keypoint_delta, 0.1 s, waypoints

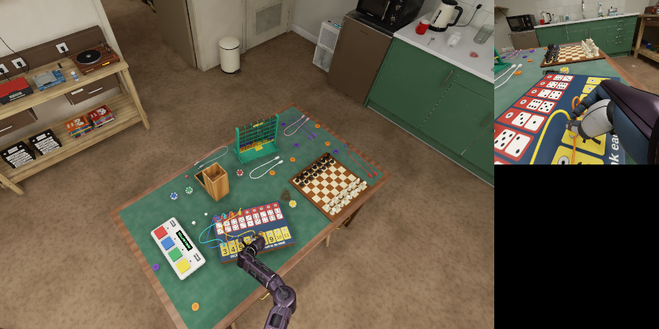R 46 1393 552, -19 69 70, 97 0 26, 0, tips 13 31 104, 15 43 105, 5 38 53, -9 36 47, -18 35 43. Base. Camera 1472, 0 81 59, 100 0 0

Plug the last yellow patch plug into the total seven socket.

R500511500495501498504501500t502520492i503480490m500500500r500500499l501499501 B500500500
